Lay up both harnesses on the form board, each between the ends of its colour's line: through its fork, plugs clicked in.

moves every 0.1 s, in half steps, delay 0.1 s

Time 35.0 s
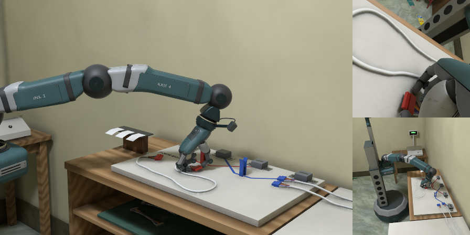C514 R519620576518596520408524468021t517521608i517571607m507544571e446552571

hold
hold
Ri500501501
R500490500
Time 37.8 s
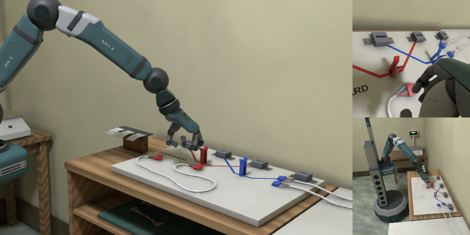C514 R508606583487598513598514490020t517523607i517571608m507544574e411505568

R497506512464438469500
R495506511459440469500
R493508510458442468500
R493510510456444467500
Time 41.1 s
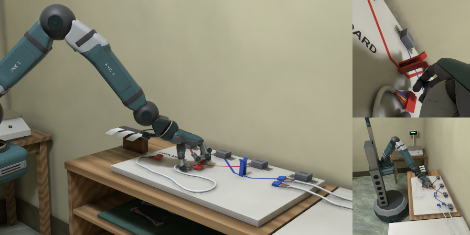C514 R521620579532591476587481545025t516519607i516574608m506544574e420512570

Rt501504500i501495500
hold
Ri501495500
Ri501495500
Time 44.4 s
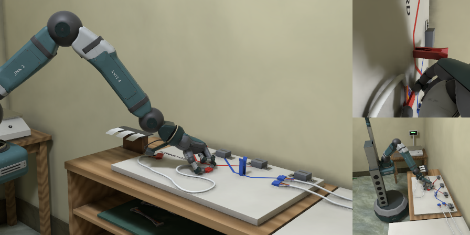C514 R529620574553571453566499575014t518527606i517566608m507545564e425516570

R500490491t500507498i502488495m500500501
R500482496t501515494i504482490
R498478499t500514495i503483491m500500499
R499474502t500509496i501487493
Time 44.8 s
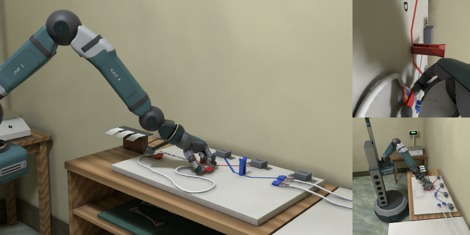C514 R529618573553570453567500574013t518527606i519565609m507545564e424515569

R500470500
R500480500
hold
hold
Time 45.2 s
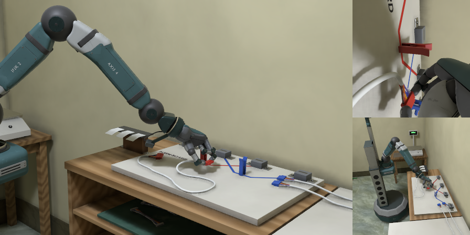C514 R529613573553570453567500574013t518527607i517565609m507545563e421512569

hold
hold
hold
hold
hold
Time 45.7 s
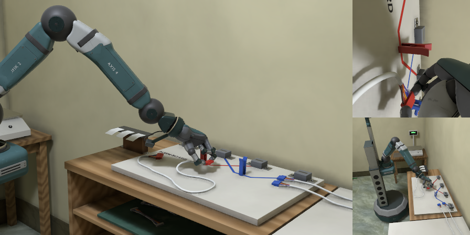C514 R529613573553570453567500574013t518527607i517565609m507545563e421512569

hold
R512458503519514502500
R523418507539528503500
R528408507546532502500
R531420509546532502500
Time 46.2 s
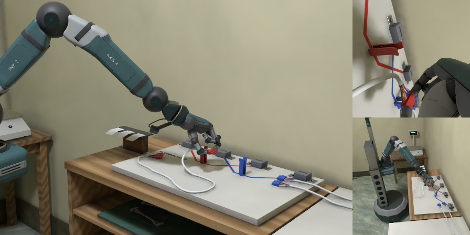C514 R532603574546579460576488564013t518527607i517565609m507545563e418510568

R538436509547534503500
R539454510550534502500
R544476510551534500500t499511494
R546490511551534500500t499514493i503484491
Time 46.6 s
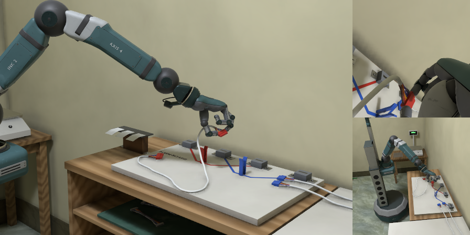C514 R540591576537591480589471535013t518527607i517565609m507545563e417509568

R546498511551534500500t500516492i504482490
R546500511553534501500t500519490i504480488
R546502511553534501500t501521489i503478486
R547502509553534501500t502523488i500476484
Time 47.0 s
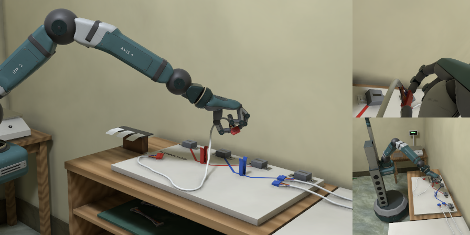C514 R550591580534594507594466499013t518527606i522565609m507545563e423514568

R547502509554534499500
R546502511552532498500t502523487
R543506512549530499500
R539510510547528500500
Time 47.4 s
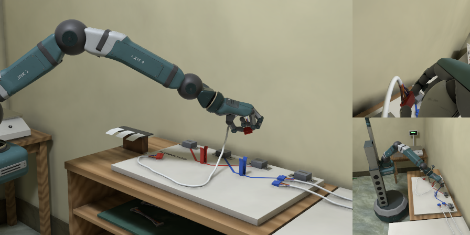C514 R560591583539586534589473464013t519527607i517565609m507545563e430521568

R533518509542524500500
R527526509536520500500
R520536510527516500500
R514544509520512501500t501522488i505476486m500501499
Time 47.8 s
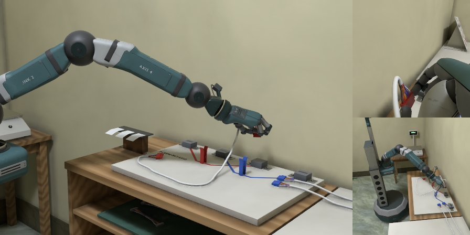C514 R567595586546574550581488443013t519527607i517565609m507545563e436529569

R510550507515508501500t500518491i504480489m500501498
R510552507513508500500t500514493i503483492
R507554508513508500500t500513494i503485492
R507550508513506502500m500500501
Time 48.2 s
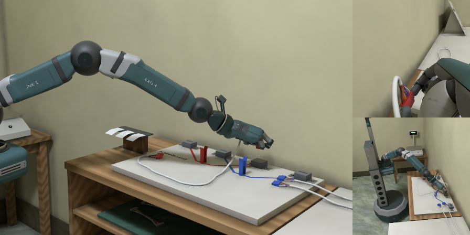C514 R569606588549568555578495437013t519527608i517565609m507546561e440536569

R505530504506504501500
R502510501503502499500
R498500499
hold
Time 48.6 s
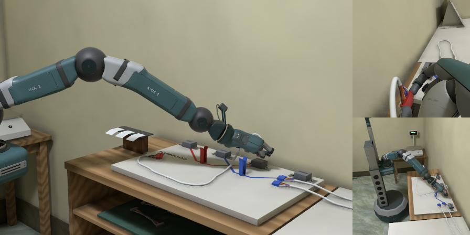C514 R570611589550565557576499435013t518527607i519565609m507546562e442540570

R500500500
R497508501502502501500
R496514500504502500500
R497514501
R500510500
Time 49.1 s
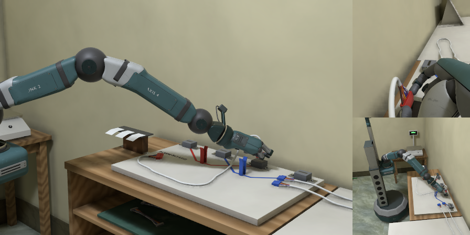C514 R570613589550564558575500434013t518527607i520565609m507546562e442541570

R500508500
R498506499
hold
R500504500t501514493i501483491
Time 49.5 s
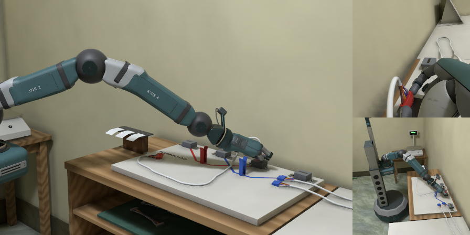C514 R570614589551564558575500434013t518527607i520565609m507546562e442541570

Rt501517492i501481489
Rt501519491i502479488
Rt501521490i500477486
R500498500t503519491i495480487
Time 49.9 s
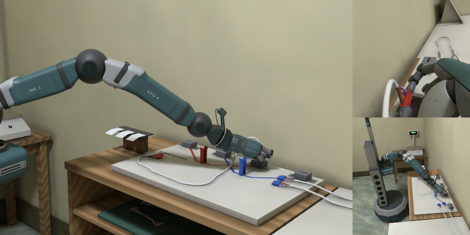C514 R570615589551564558575500434013t517527607i526564610m507546562e442542570

R498498499t503517491i499481488
R498498499t503520490i501479487
R497500501t504523488i503477485
R498502499t503525486i505475483
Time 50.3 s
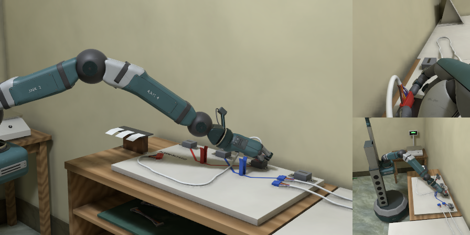C514 R570614589551564558575500434013t518527608i519565610m507546562e442542570

R499504497t502527484i506474482
R499506497
R500508500t502526485i506475483
R500514500t502527484i506474482
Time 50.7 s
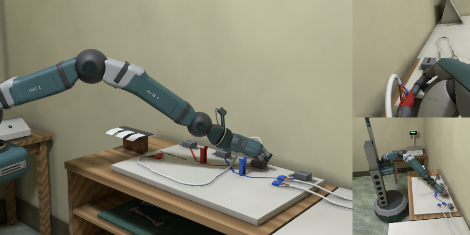C514 R570614589551564558575500434014t519527608i517564609m507546562e442542570

R498520499
R498526499
R498532499501500503500
R498534499
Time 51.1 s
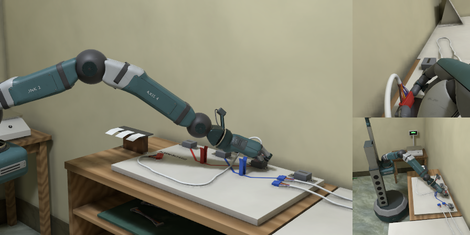C514 R570615589551563558575499434013t521527608i518564609m507546562e443542570

R497534501
R497530501
R497530501
hold
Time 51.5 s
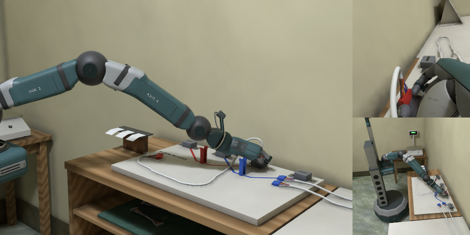C514 R570616589552563558575498434013t521527607i518564609m507546562e443543570

hold
R497520501
R500510500
R500502500
R500498500
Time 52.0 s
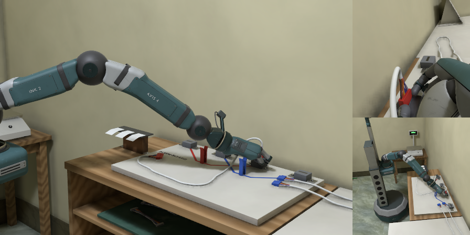C514 R570616589551564558575499434013t521527608i518564609m507546562e443543570

R501498498502502501500
R501500498
R501502498t500522487i505477485
R501504498t499518490i504480488m500500499
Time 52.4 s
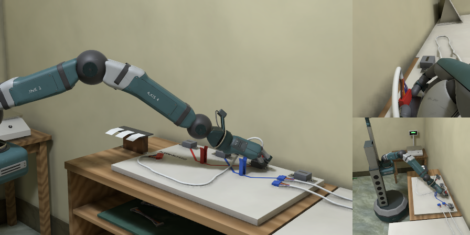C514 R570616588551564558575500434013t520527608i517564609m507546562e443542570

R501506498t499514493i503484491
Rt499516492i503482490
R500508500t500519490i504480488
R500510500t500521489i505478486m500500501
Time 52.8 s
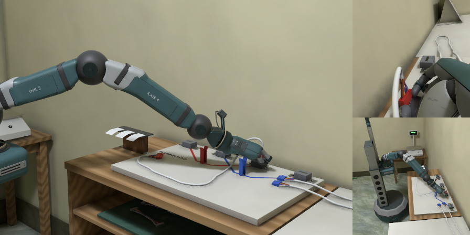C514 R570616588551564558575500434013t520527608i517564609m507546561e443543570

Rt500524487i505476484
Rt501526485i506474482
hold
hold
R500504500497498496500
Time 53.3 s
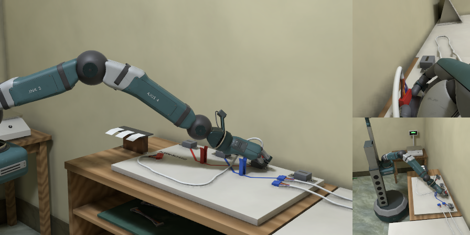C514 R570616588551563558575500434013t520527607i517564609m507546562e443543570

R500498500495496493500
R498498499494496490500
R498498499494496490500
R500500500495498493500t500524487i505476484
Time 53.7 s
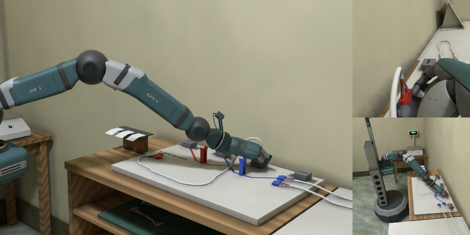C514 R570616588554563557576493436013t520527608i517564609m507546562e443542570

Rt501526485i506474482
R500502500t500524486i505476484
R500504500500500500500t500523487
R500506500
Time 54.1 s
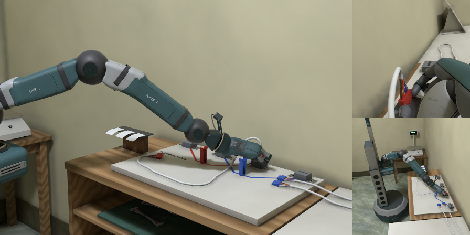C514 R570616588554562556577490436013t520527608i518564609m507546562e443542570

Rt501526485i506474482
R500506500
R500508500
R500508500500500500500
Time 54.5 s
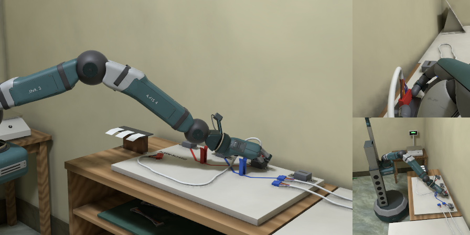C514 R570616588555562556577490436013t520527608i517564609m507546562e443543570

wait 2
Rt501528483i506473481m500499500
R500504500i506473480
hold
R500502500t501522488i505478486
Rt500508497i501491497
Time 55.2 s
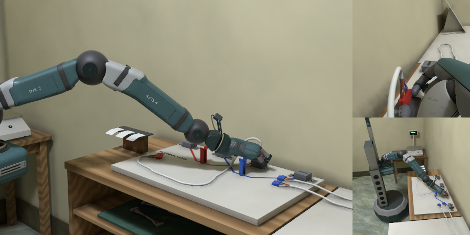C514 R570616588555562556576490436012t520527608i518564609m507545562e443543570

Rt500499500i500501500
Rt500496500i500503500
Rt499494501i499506500
Rt497491501i499510499m500499505
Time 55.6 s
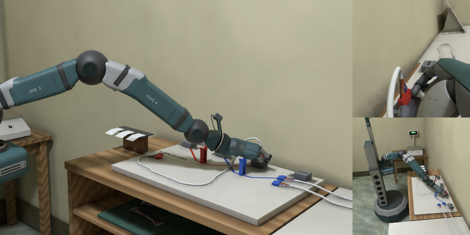C514 R570616588555562556576490436014t521526608i517565609m507545562e443542570

Rt496493500i499506499m500499506
Rt495495498m500500506
Rt496499498m500500506
R501494503505502503500t499503499m500500506
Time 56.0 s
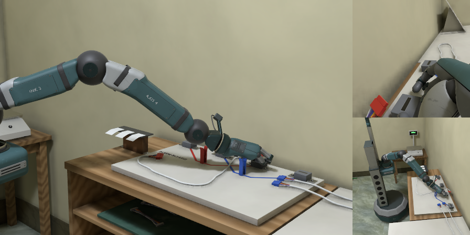C514 R570616588555562556577490436026t517517608i516573608m507544568e443543570

R504490506511504505500t501504500
R505488509513506504500
R504490506513506504500
R503492504
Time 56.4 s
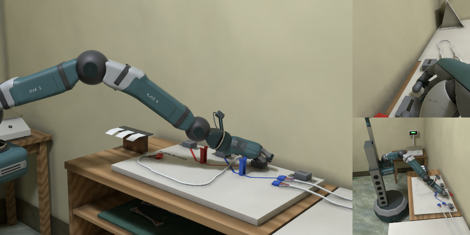C514 R570615590555560559575496434023t516521607i516573608m507544574e443542570

hold
hold
Rt500503500i501494500
hold
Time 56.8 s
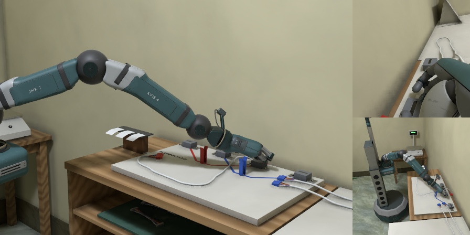C514 R571613590555559560574500433022t517521607i516573608m507544574e443542570

Rt501503500i501494500
Rt501503500i501494500
Ri500494500
Rt500503500i500494500
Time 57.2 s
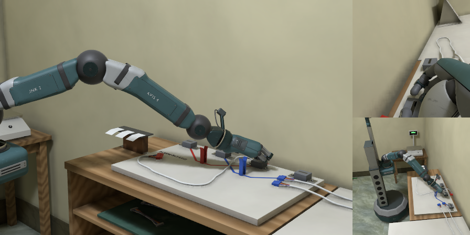C514 R571614590555559560574499433014t517525607i518564608m507544574e443542570

Rt500503500i501494500
Rt500504500i501494500
Rt500504499i501494499
Rt500504499i500494499
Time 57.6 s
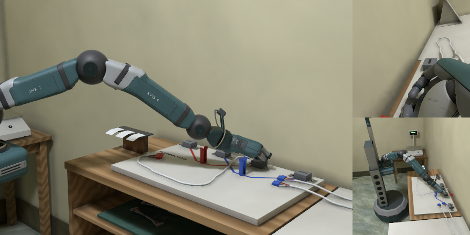C514 R571614590555559560574499433007t517529607i519558608m507544574e443542570

Rt500504500i500495500
Rt500504500
Rt500504500i500498500
Rt500504500
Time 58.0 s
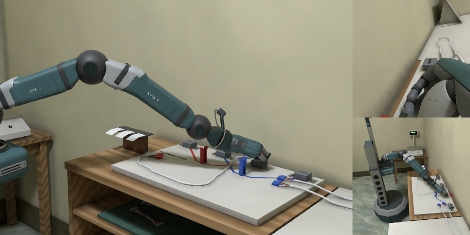C514 R571614590555559560574499433000t517534607i519552608m507544574e443542570

Rt500504500
Rt500505500
Rt500505500
Rt500505500
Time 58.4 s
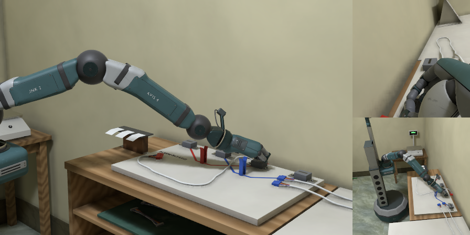C514 R571614590555559560574499433000t517539607i519551608m507544574e443542570

Rt501502498i501497498m500500499
R498496499m500500498
R493480492499500502500t500498499i500501499
R484462488496500505500t500493500i499509500m500500501
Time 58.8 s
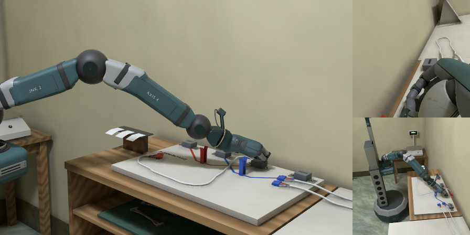C514 R571613590555559560574500433000t518540606i520551608m507544573e443542570

R465464494486492511500t500489501i498514500
R449482504476486517500t500490501
R441492511470480521500
R438496512467476522500t500498500
